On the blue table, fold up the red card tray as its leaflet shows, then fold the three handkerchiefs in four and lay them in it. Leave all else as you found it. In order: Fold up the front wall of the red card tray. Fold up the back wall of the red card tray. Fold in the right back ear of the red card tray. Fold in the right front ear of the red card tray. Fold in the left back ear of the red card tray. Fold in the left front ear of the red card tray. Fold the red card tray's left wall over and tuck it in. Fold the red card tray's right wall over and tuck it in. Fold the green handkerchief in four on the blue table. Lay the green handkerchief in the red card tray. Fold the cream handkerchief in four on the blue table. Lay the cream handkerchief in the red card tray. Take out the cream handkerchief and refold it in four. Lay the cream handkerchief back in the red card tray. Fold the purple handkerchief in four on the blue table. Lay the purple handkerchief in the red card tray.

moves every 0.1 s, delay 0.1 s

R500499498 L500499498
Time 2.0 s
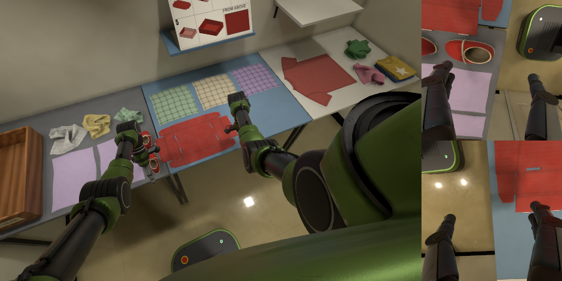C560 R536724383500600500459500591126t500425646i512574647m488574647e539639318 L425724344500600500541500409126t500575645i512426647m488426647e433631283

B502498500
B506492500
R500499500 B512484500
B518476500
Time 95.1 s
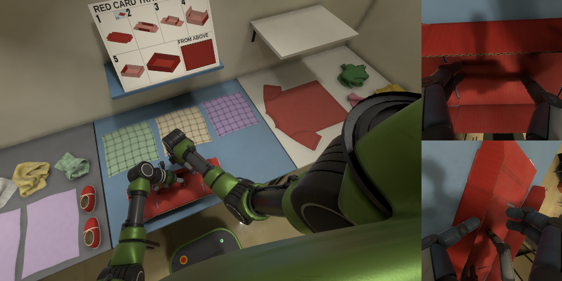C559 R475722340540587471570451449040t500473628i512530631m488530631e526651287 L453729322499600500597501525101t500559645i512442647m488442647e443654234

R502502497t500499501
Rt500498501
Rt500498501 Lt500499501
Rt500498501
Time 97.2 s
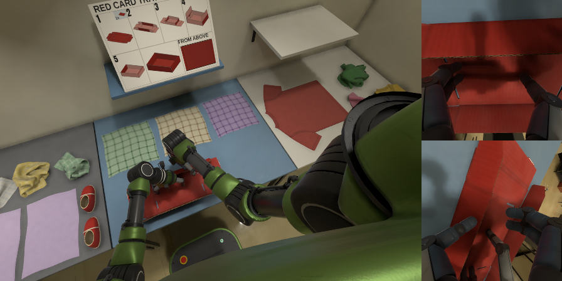C559 R476722340540587471570451449045t500467630i512530631m488530631e526651287 L453729322499600500597501525101t500559646i512442646m488442647e443654234

R502500511t500500501
R502499515t500501500 Lt500499500i500507502
R502500517
R503502518t500502499
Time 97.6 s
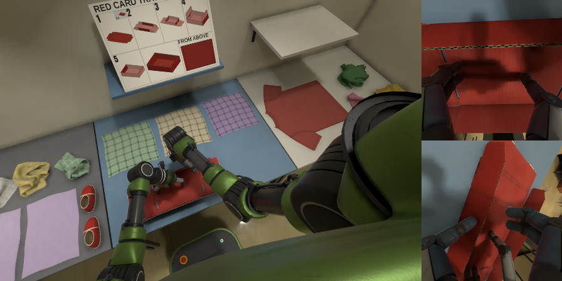C559 R476721345540587471570450449045t500467631i512530631m488530631e524650290 L453729322499600500597501525101t500559645i512442647m488442647e443654234

R504503519
R506504519t500502499
R507506518t500502499 Li500507501
R509507517
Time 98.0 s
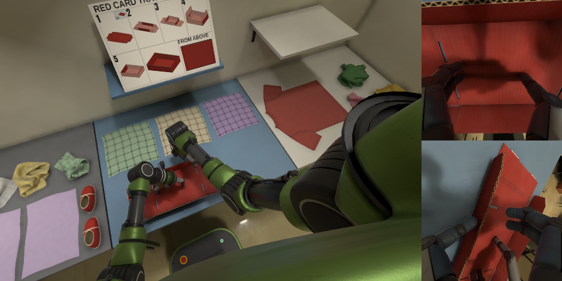C559 R478723351541587471570450449043t500469630i512530631m488530631e523648295 L453729322499600500597501525101t500559645i512442647m488442647e443654234

R510507515
R508505510
hold
Lt500499501
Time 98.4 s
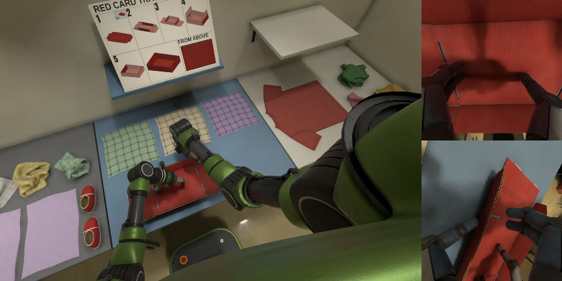C559 R481725355541587471570450449043t500470629i512530631m488530631e522648297 L452729322499600500597501525101t500559645i512442647m488442647e443654234

R500500501
hold
Rt500496501i500503501m500503501
R501499501500498500500t500488512i500512512m500512512
R503498502500495500500t500483516i500518516m500518516 Li500507501
R505497505500492501500t500475513i500520512m500520512
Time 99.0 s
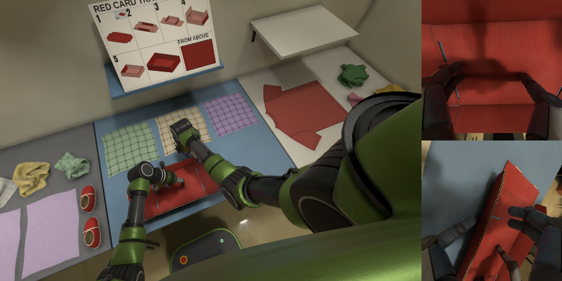C559 R481724355541587472571450450058t500462636i512537638m488537638e522648297 L452729322499600500597501525101t500559646i512442647m488442647e443654234

R507495507500488501500t500482506i500513505m500513505
R509493509500485501500i500510501m500510501
R511494510500482501500t500492500
R512493511500481501500
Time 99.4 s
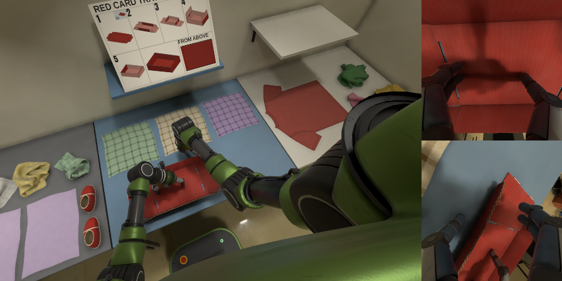C559 R484722358544587479579451464098t500441646i512556646m488556646e524648296 L452729322499600500597501525101t500559646i512442647m488442647e443654234

R512492511500481501500t500499499i500502500 Lt500498501
R512491511501481501500t500501500
R512492511501481501500
R513495511500481503500 Lt500498500
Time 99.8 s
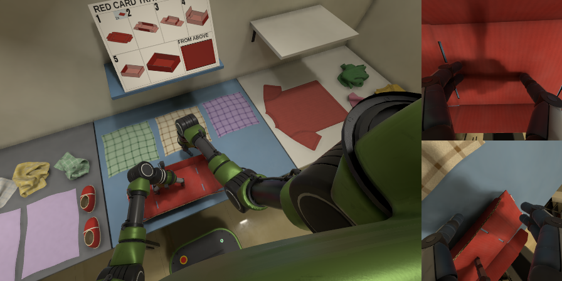C559 R488719362546588489586453480100t500440645i512558646m488557646e526649295 L452729322499600500597501525100t500559646i512442647m488442647e443654234

R514498511499481505500
R514501511499482507500 Li500508501
R514502511499482507500
R514502510499482507500
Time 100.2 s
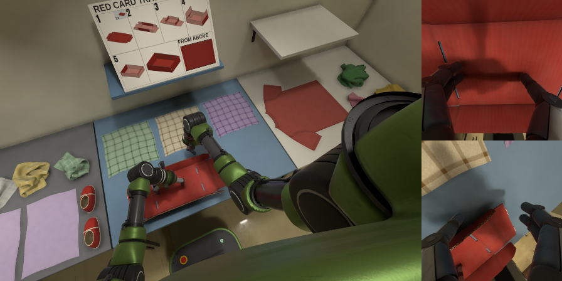C559 R493719366541591500591459503100t500441646i512558646m488557646e530650294 L452729322499600500597501525101t500559645i512442646m488442647e443654234

R514502510499482507500
R514502511499482508500 Lt500498501
R514502511499482508500
R514505510499484509500
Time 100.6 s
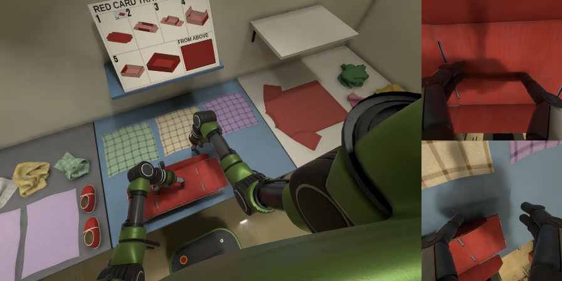C559 R497720370533594506592467522100t500441646i512558646m488557646e532651293 L452729322499600500597501525100t500559645i512442646m488442647e443654234

R513508507498487510500
R512512504497492511500
R510514502496496512500
R508513500496499511500
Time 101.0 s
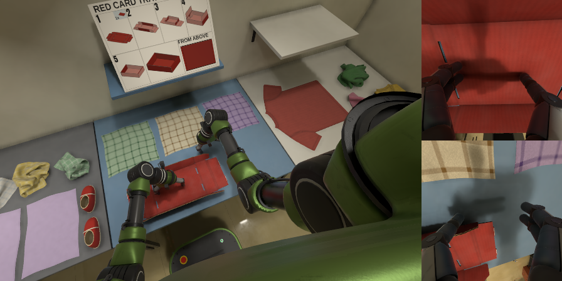C559 R502723372518598507591481536100t500441646i512558646m488557646e536651294 L452729322499600500597501525100t500559645i512442646m488442647e443654234

R505510500497500509500
R502506500498500505500
R501503500
Lt500498501
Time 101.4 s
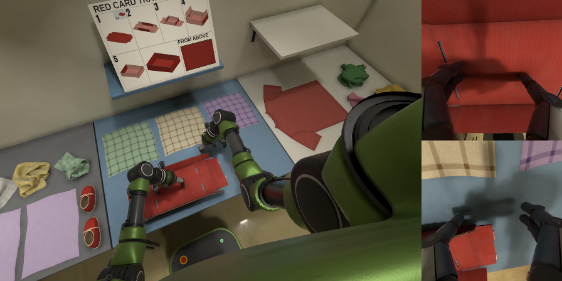C559 R503726372510599504592489537100t500441646i512558646m488557646e537651295 L452729322499600500597501525100t500559645i512442646m488442647e443654234

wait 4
R499501501
hold
R499501501
hold
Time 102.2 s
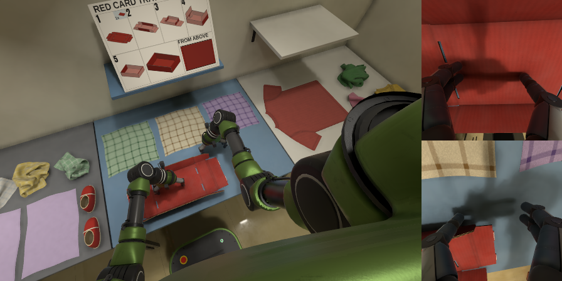C559 R503726372510599504592489537100t500441646i512558646m488557646e537651296 L452729322499600500597501525100t500559646i512442646m488442647e443654234

hold
R504498495
R508496490
R510495485
R509495483
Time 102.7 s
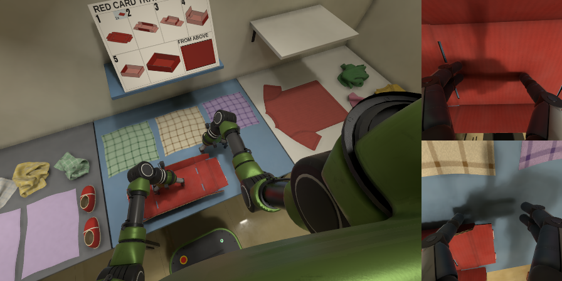C559 R504725370510599504592489537100t500441646i512558646m488557646e538652292 L452729322499600500597501525100t500559646i512442646m488442647e443654234

R507494481
R504494479
R501494477
R498494476
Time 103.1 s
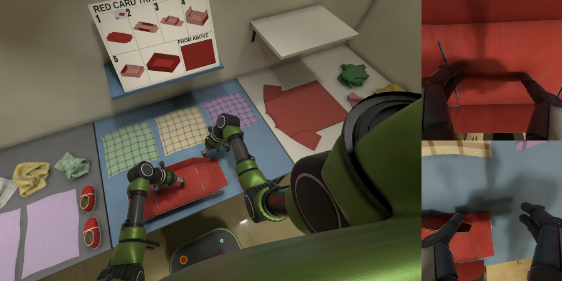C559 R507723363510599504592489537100t500441646i512558646m488557646e540653284 L452729322499600500597501525100t500559646i512442646m488442647e443654234

R494494476
R491495476 Li500509502
R487496478 Lm500502501
R484497480
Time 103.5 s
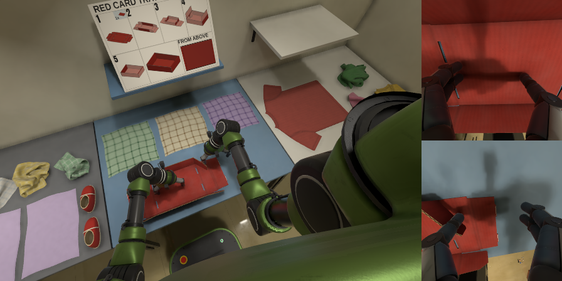C559 R505721355510599504592489537099t500441646i512558646m488557646e542654277 L452729322499600500597501525100t500559646i512442647m488442647e443654234

R480498483
R478499486t500500499
R477500490
R477501493
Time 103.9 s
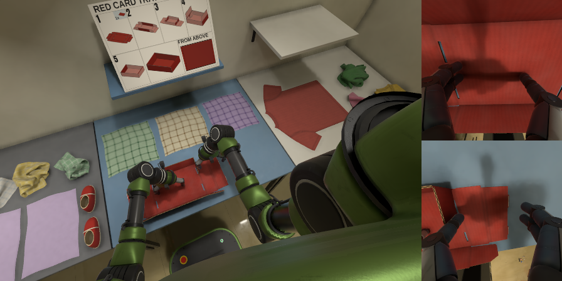C559 R498720349510599504592489537099t500442645i512558646m488557646e542655275 L452729322499600500597501525100t500559646i512442647m488442647e443654234

R478502497t500499500
R481502499
R484502501
R487502502t500499500
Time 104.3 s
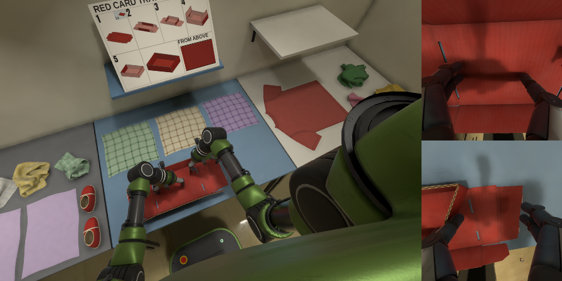C559 R491721348510599504592489537099t500441645i512558646m488557646e541654276 L452729322499600500597501525100t500559646i512442647m488442647e443654234

R489502503
R492501503
Rt500499500 Li500508501
hold
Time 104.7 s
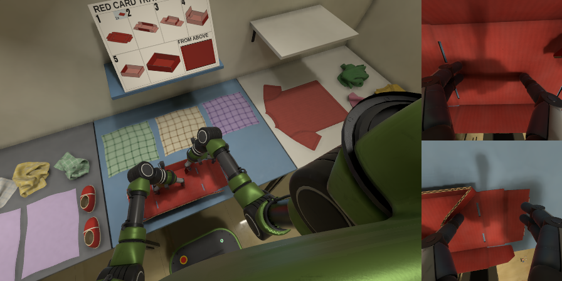C559 R487721348510599504592489537099t500441645i512558646m488557646e540654278 L452729322499600500597501525100t500559646i512442647m488442647e443654234

hold
hold
hold
R502500500
R509499499
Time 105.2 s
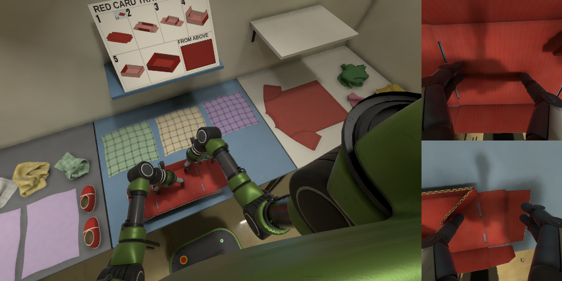C559 R487721348510599504592489537100t500441645i512558646m488557646e540654278 L452729322499600500597501525100t500559646i512442647m488442647e443654234

R518498499 Lt500498500
R526498501
R531499504
R534500505
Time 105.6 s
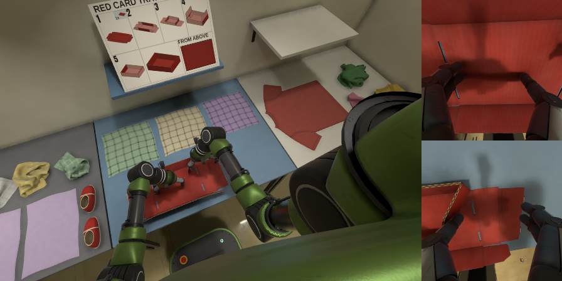C559 R492721348510599504592489537100t500440645i512558646m488557646e541655276 L452729322499600500597501525100t500559645i512442647m488442647e443654234

R535501504 L500512498
R535501501499499499500
R534502498499498499500
R533502493500494500500 Lt500498501
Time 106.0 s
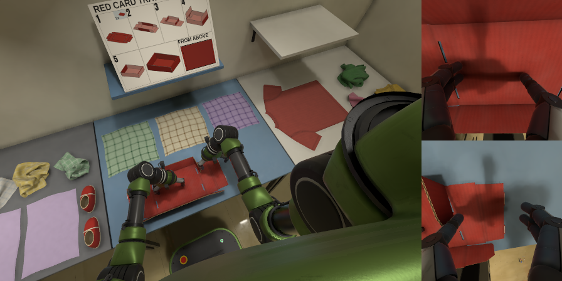C559 R506721349510599504592490538100t500440645i512558646m488557646e544655272 L452729322499600500597501525100t500559645i512442647m488442647e443654234

R532503488500491500500
R532502484500489499500
R531502484500489499500
R530502483500488499500 Lt500498501
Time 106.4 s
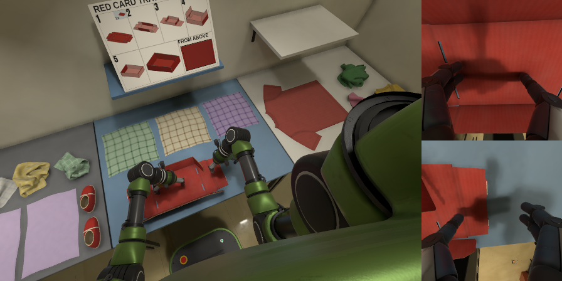C559 R517721345509599505588490547100t500440645i512558646m488557646e545655266 L452729322499600500597501525100t500559645i512442647m488442647e443654234

R527503481500487500500
R521503478499485499500
R516504475499483499500
R510504473500482499500 Lt500498501
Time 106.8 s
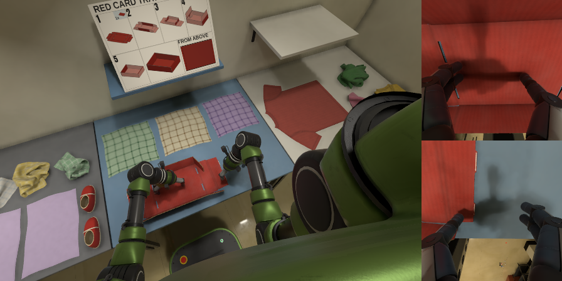C559 R527722338508599507579490561100t500440645i512558646m488557646e546654260 L452729322499600500597501525100t500559645i512442647m488442647e443654235

R506505472500483500500
R496505473500489500500 Lt500498502
R487506474
R481507479
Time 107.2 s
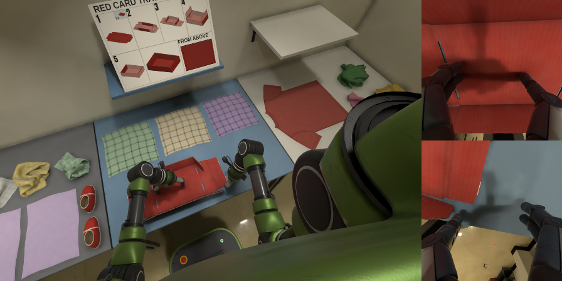C559 R528723330507599508567489573100t500440645i512558646m488557646e547654254 L452729322499600500597501525100t500559646i512442647m488442647e443654235

R479508485
R481507492 Lt500499500i500505501m500503501
R485506496 Lt500495500i500506501m500505501
R491504498 Lt500492500i500508501m500508501
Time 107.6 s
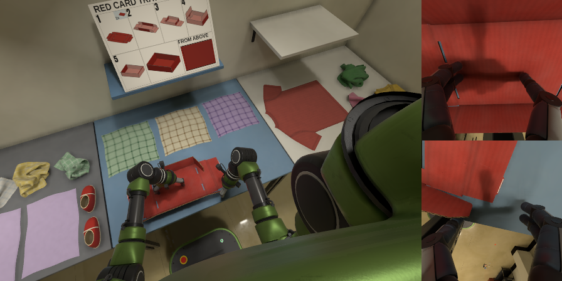C559 R521726323507599508566489574100t500440645i512558646m488557646e550653250 L452729322500600500597500525100t500559646i512442647m488442646e443654235

hold
Lt500494501i500506501m500506501
L499512498t500495501i500505501m500505501
L499512498500500499500t500497501i500504501m500504501
Li500503501m500503501
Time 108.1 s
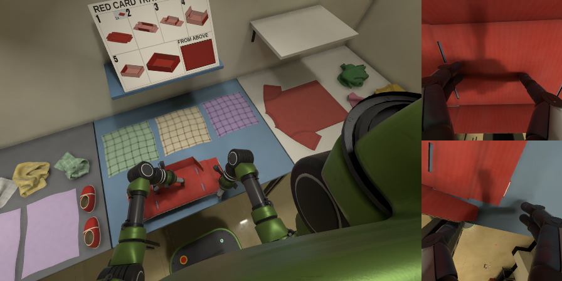C559 R520727323507599508566490574100t500440645i512558646m488557646e550653250 L452729322499600500597501525100t500559645i512441646m488441646e443654235

Lt500498501
R499500501 Li500502501m500502501
R499500502 Lt500499501
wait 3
R500498509
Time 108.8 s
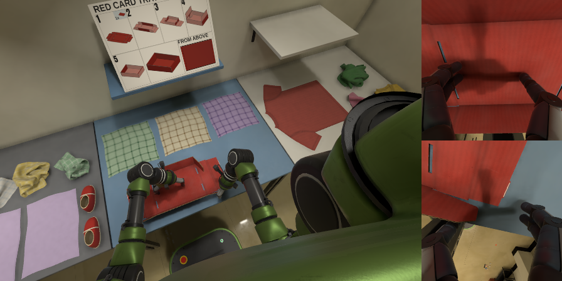C559 R519727323507599508566490574100t500440645i512558646m488557646e550653250 L452729322500600500597500525100t500559646i512441646m488441646e443654234

R500496518 Lt500500499i500501501
R497494524 Lt500500499
R494493525t500501500 Lm500501501
R491493523 Lt500500501
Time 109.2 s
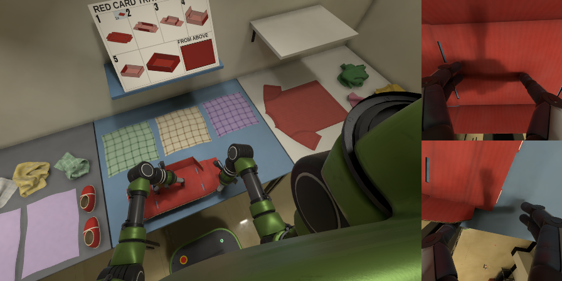C559 R519725328507599508566490574100t500440645i512558646m488557646e548654254 L452729322499600500597501525101t500559645i512441646m488441646e443654234

R488493521
R485493518500501500500
R483493516500504500500
R482494512500507500500
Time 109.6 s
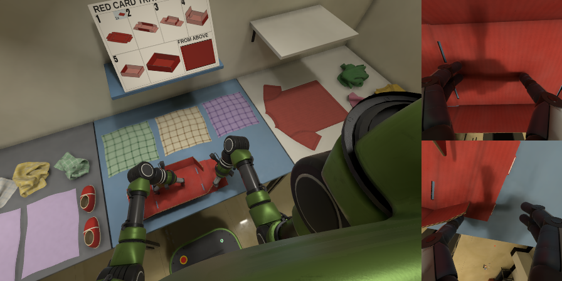C559 R515723335507599508567490574099t500441645i512558646m488557646e547655261 L452729322499600500597501525101t500559645i512441646m488441646e443654234

R480495508500510500500
R479496503499512500500
R478496500500513500500
R477497495500513500500
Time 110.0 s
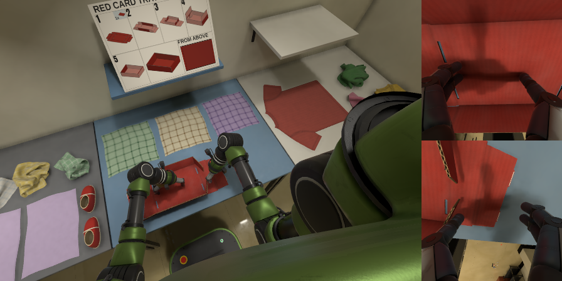C559 R508721338508599507575489565099t500441645i512558646m488557646e546655265 L452729322499600500597501525100t500559645i512441646m488441646e443654234

R477499491500512500500
R479500488500512500500t500499500
R481501486500511500500t500499500
R484502484500510501500t500499501
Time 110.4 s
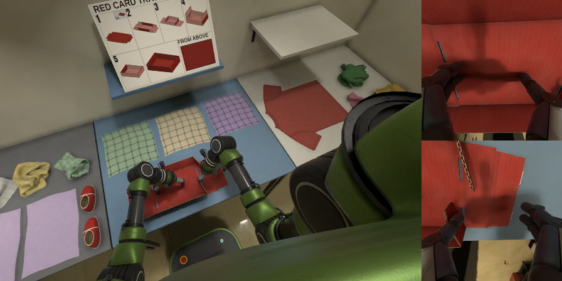C559 R501720334510599506584489553099t500441645i512558646m488557646e547655264 L452729322499600500597501525100t500559645i512441646m488441646e443654234

R487503483500509501500
R490503484500509501500
R492502485500508500500
R493502487500506500500
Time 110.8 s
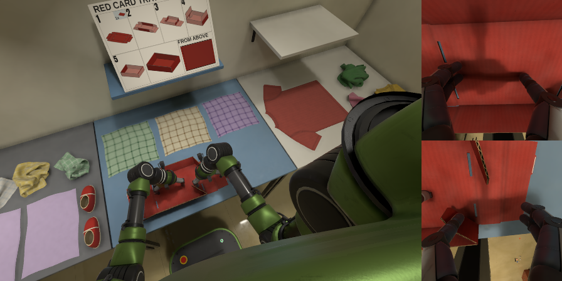C559 R496721328510599504590489542099t500441646i512558646m488557646e550654259 L452729322499600500597501525100t500559645i512441646m488441646e443654234

R495502489500505500500
R497502492t500499499
hold
hold
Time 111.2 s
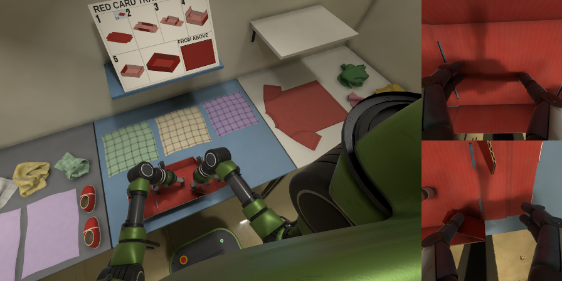C559 R495721325510599504592489538099t500441646i512558646m488557646e552654257 L452729322499600500597501525100t500559645i512441646m488441646e443654234

hold
R501500503
R503500506
R506499510500501500500
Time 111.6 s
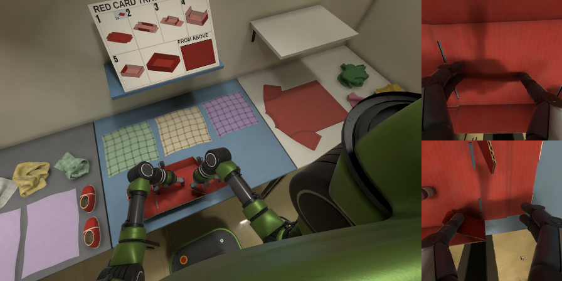C559 R496721325510599504592489538100t500440645i512558646m488557646e552654257 L452729322499600500597501525100t500559645i512441646m488441646e443654234

R509498513
R512497515
R515496515t500501500
R518495514
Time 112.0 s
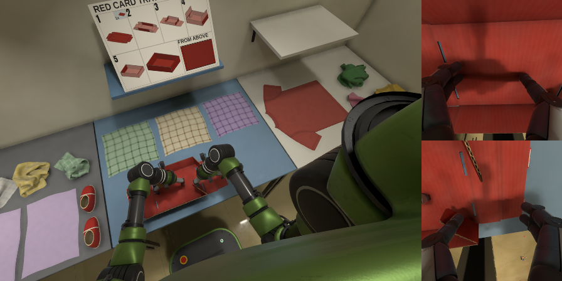C559 R500720330509599504592490537100t500440645i512558646m488557646e550654258 L452729322499600500597501525100t500559645i512441646m488441646e443654234

R518493512 L499511498
R514489511 L498508498
R508485510 L498502497
R503481511 L496493497
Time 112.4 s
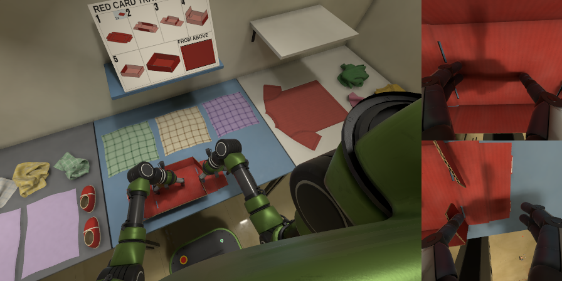C559 R505717333509599504592490537099t500441645i512558646m488557646e549654258 L452729322499600500597501525100t500559645i512442646m488442646e443654234

R499479510 L495483496
R495479507500500500500 L494471497t500498500i500501500m500501500
R491482504499501501500 L492466495t500500499i500500499m500500499
R485488500499500502500 L485468495500498502500
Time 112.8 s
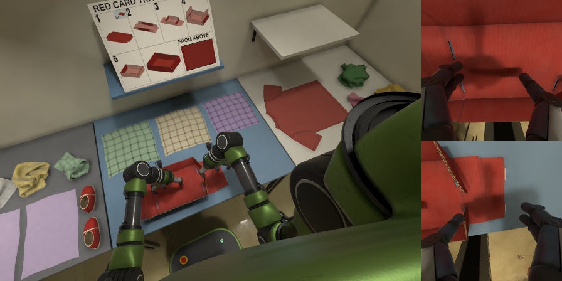C560 R505710336509599504592490537099t500441645i512558646m488557646e549654259 L451723320500600500597500525099t500558646i512443647m488442647e444654231

R480492498499500503500 L478473495499496503500t500501500i500499500m500499500
R477495497499500504500 L471479496498494505500
R476496496498500504500 L467482496497493505500
R476497496498500505500 L465484496497493506500
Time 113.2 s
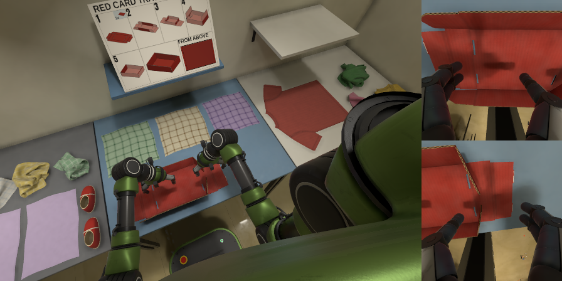C560 R497707336505600502593494537099t500441645i512558646m488557646e547655263 L441713319496600499595505531100t500559645i512442647m488442647e443655230

R476497495498500504500 L465485497498493505500
R476498495499500504500 L465489500499495504500
R476500494499500503500 L463494504
R477502493 L462498508
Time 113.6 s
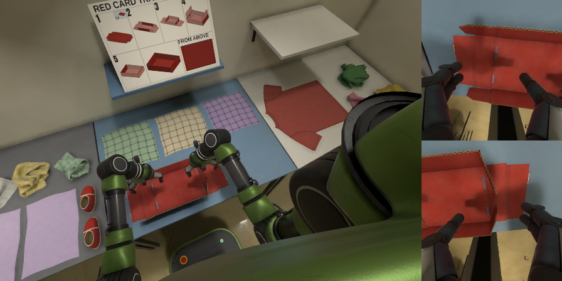C560 R488707334501600500593499537099t500441645i512558646m488557646e546655265 L429709319491600496593509537100t500559645i512442647m488442647e442654232

R477504492 L462500510
R477505491 L462500510
R477505491 L462501510
R477505491 L462500509
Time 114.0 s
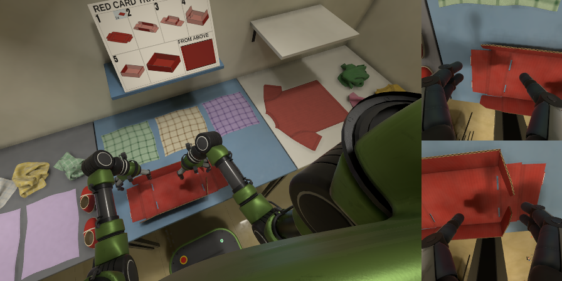C560 R480708331501600500593500537099t500441645i512558646m488557646e546655267 L415709322491600496593509537100t500559645i512442647m488442647e438653239

R477505491 L463500510
R479507492 L463501510
R481509493 L465504510
R486512494 L471508511
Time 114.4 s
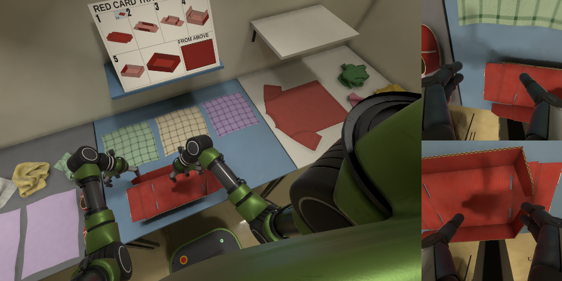C560 R472711329501600500593499537099t500441645i512558646m488557646e544655269 L402710326491600496593510537100t500559645i512442647m488442647e432651246

R490513496 L479512512
R495512497 L487513511
R498510498 L492511508
R500506498 L496506504
